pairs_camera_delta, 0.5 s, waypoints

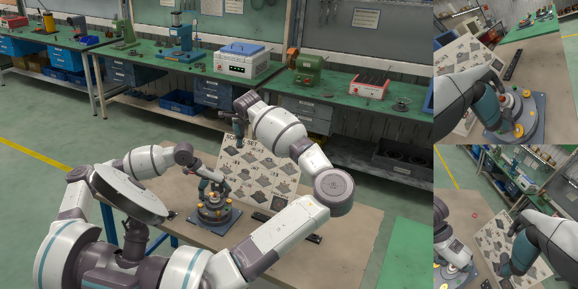R 91 -8 1516, 0 87 50, -1 -50 87, 30, tips 24 24 134, 25 93 136, 9 54 93. L -8 241 1596, 6 93 37, -99 10 -8, 28, tips 24 -24 134, 26 -89 135, 9 -56 79. Base. Camera 1104, 0 -87 -50

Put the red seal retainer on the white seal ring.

R: position x=+0 y=+0 z=+0 grip=+1 thumb thumb_x=+0 thumb_y=+0 thumb_z=+0 index index_x=+0 index_y=+0 index_z=+0 middle middle_x=+0 middle_y=+0 middle_z=+0 | L: position x=-21 y=-31 z=+25 rotation rx=+1.4 ry=-0.3 rz=+0.1 grip=+5 thumb thumb_x=-1 thumb_y=+3 thumb_z=+2 index index_x=-2 index_y=-5 index_z=+2 middle middle_x=+0 middle_y=+2 middle_z=+12 | base forward=+0 left=+0 turn_left=+0.0
